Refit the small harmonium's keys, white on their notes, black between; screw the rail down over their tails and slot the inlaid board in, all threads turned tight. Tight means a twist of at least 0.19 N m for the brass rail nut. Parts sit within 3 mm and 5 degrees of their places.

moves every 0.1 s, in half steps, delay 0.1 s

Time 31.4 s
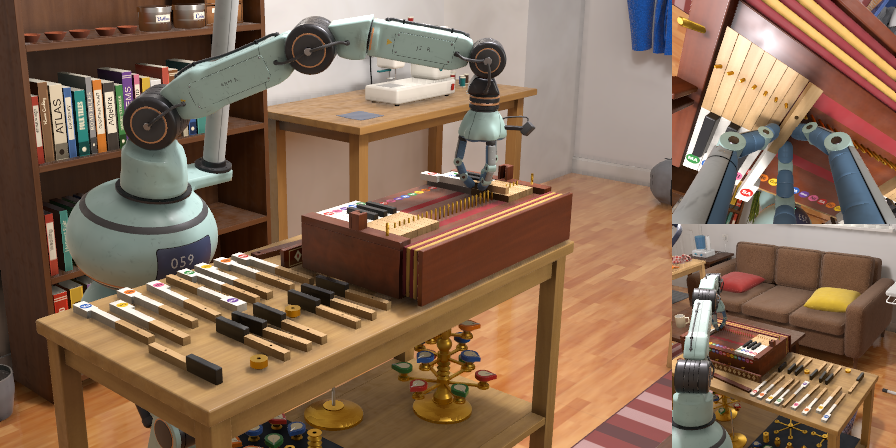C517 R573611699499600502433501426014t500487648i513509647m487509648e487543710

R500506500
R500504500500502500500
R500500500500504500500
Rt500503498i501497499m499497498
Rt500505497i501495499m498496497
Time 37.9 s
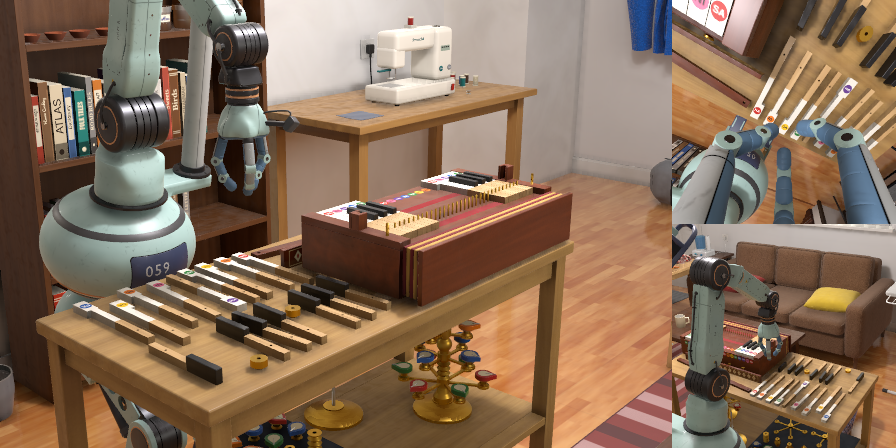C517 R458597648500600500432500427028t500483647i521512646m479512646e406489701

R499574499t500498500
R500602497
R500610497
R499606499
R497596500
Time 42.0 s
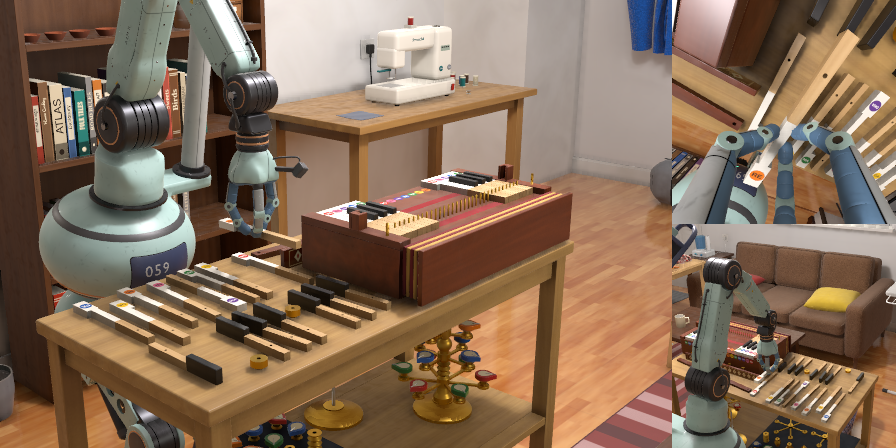C517 R463616651500600499431500427015t500486647i513509646m487509647e417494691

R589436547
R601452552
R604466558
R608478559
R610486560
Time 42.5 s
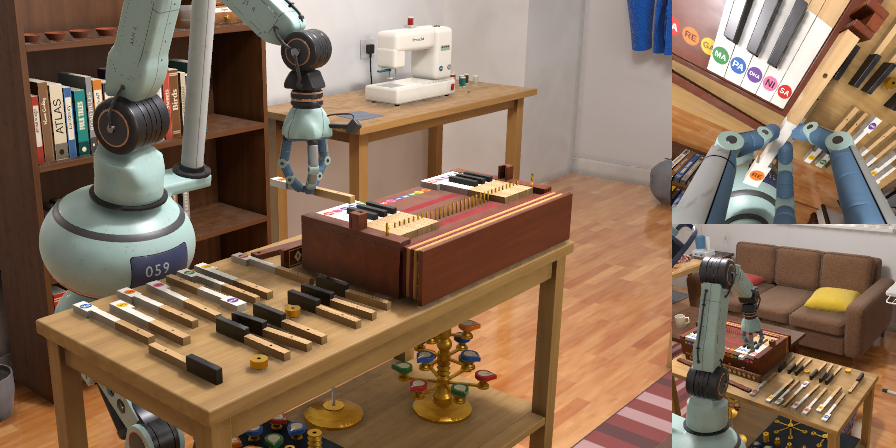C517 R489602665500600499431499427015t500486647i513509646m487509647e419493695

R610492560
R610496560
R611498559
R611496559
R610496560
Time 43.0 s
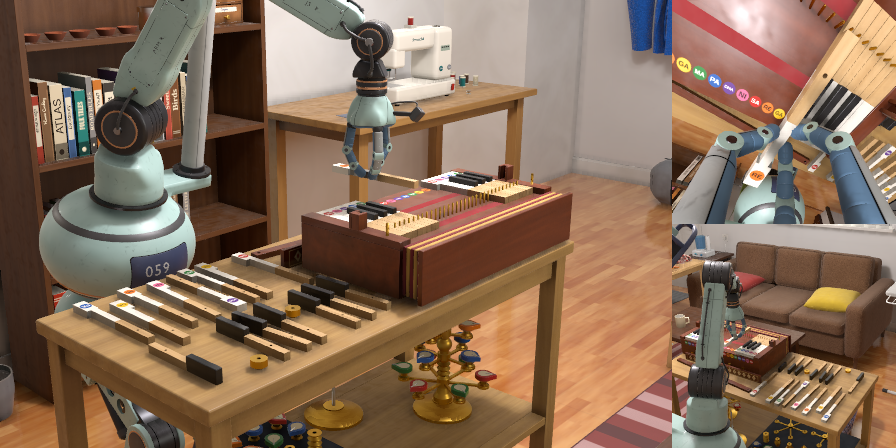C517 R519599681499600499431499427015t500486647i513509646m487509647e438502695

R610496560
R608498559
R608500559
R602510556
R591522549
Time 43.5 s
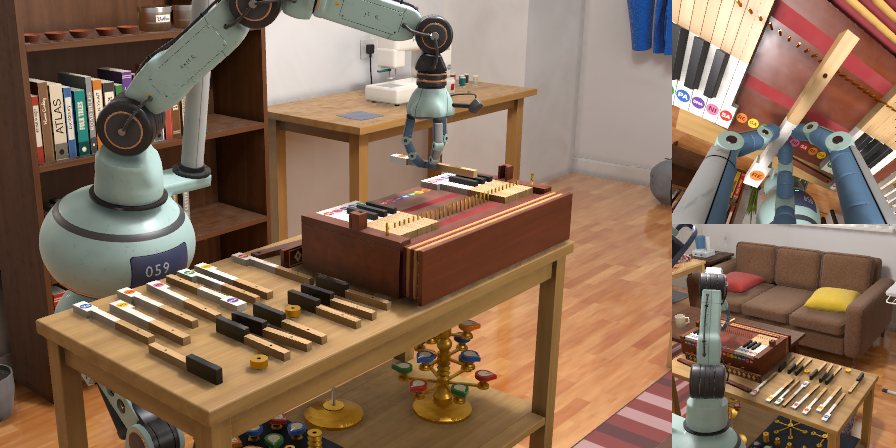C517 R549599697499600500431499427015t500486647i513509646m487509647e461519700

R557534529
R525538511
R507524501
hold
R500500500
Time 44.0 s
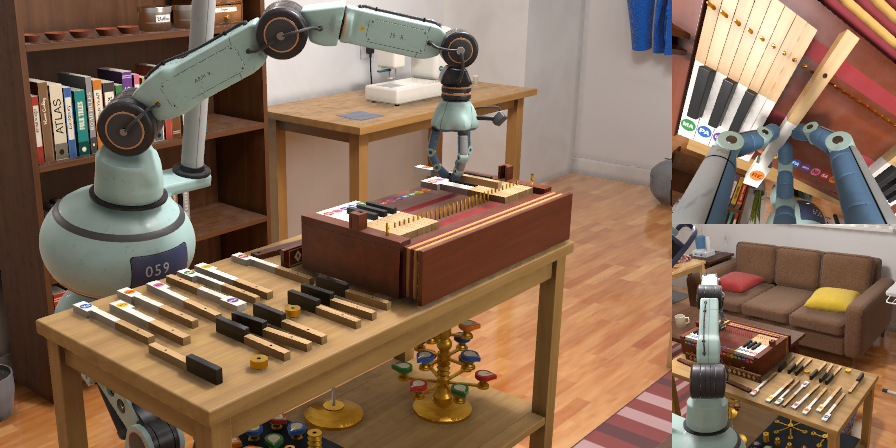C517 R559606702500600500431500427015t500486647i513509646m487509647e473534704

hold
hold
R500504500500496500500
R500508500
R500510500499496501500
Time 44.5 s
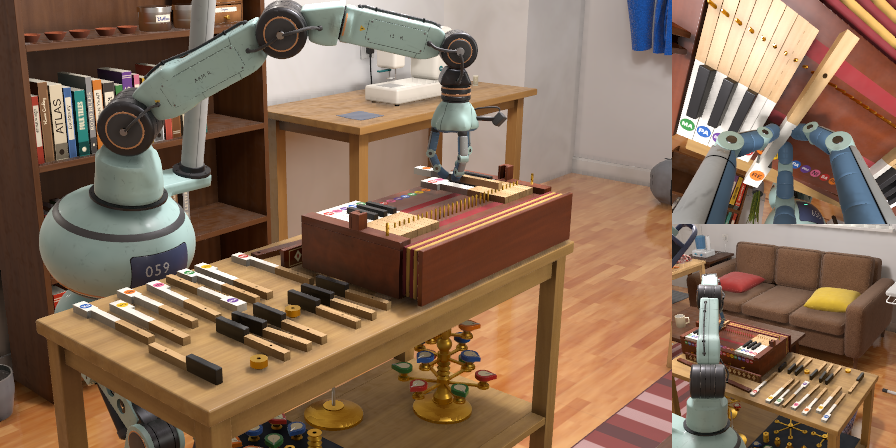C517 R559607702500600500433500426015t500486647i513509646m487509647e473534704

R499512499
R500514500500500500500
R500512500
R500512500
R500512500
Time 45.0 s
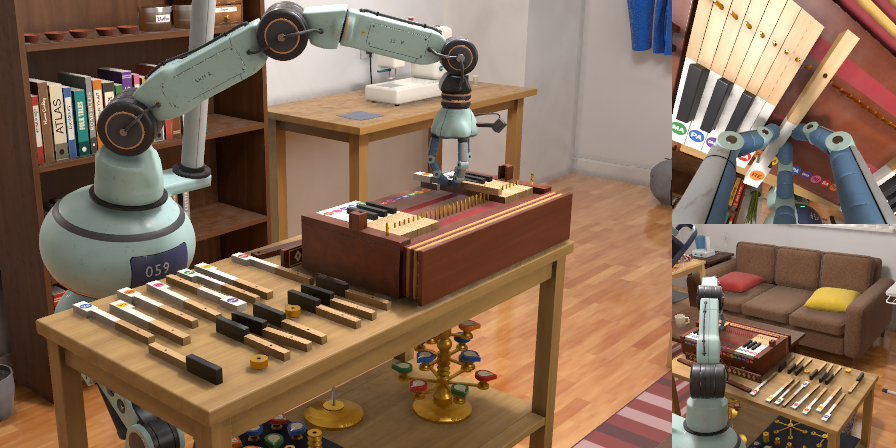C517 R559610702500600500433499426015t500486647i513509646m487509647e473535704

R500512500
R500510500
R500506500500502500500
R501500501500504500500
hold
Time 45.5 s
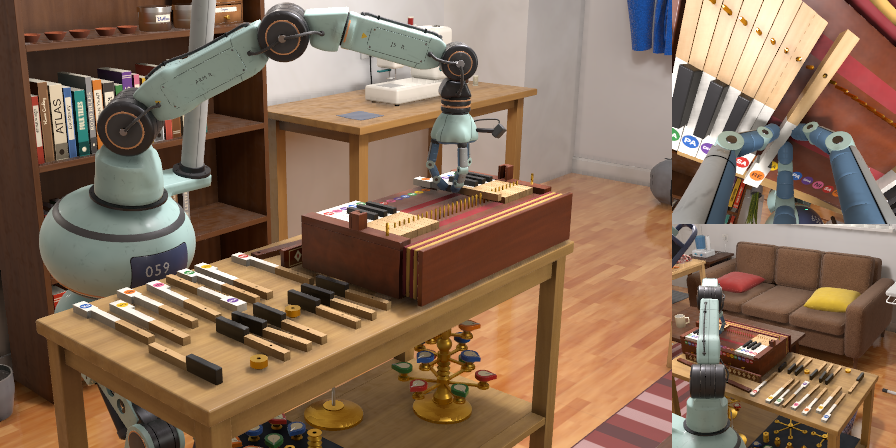C517 R559612702499600500432499426015t500486647i513509646m487509647e474535704

R501500501500502500500
hold
hold
hold
Rt500497500i509505500m491505500
Rt500495500i508504499m492504499
